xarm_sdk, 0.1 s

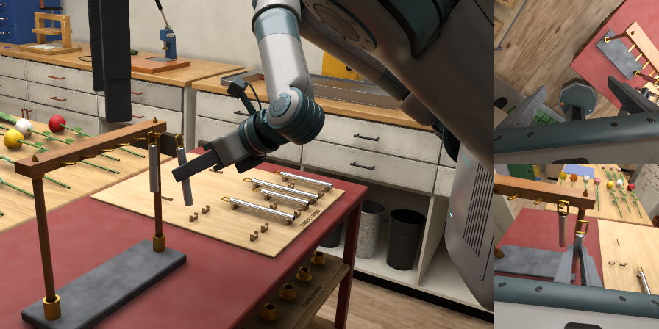R 601 -119 202, 74 -37 -56, -45 -89 1, 14. L 620 206 418, 0 0 -100, 42 -91 0, 128. Base. Camera 431 755 550, 6 -94 -35, -100 -8 5
right.set_servo_cartesian([601.1, -119.1, 201.8, 179.4, -56.3, -26.1])
right.set_gripper_position(96)
left.set_servo_cartesian([620.4, 206.3, 417.8, 179.8, 0.1, 24.9])
left.set_gripper_position(850)
base.move(0.0, 0.0, 0.0)

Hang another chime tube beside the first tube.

right.set_servo_cartesian([629.2, -66.8, 215.4, 179.7, -64.9, -26.3])
right.set_gripper_position(3)
left.set_servo_cartesian([619.7, 207.5, 417.8, 179.8, 0.1, 24.9])
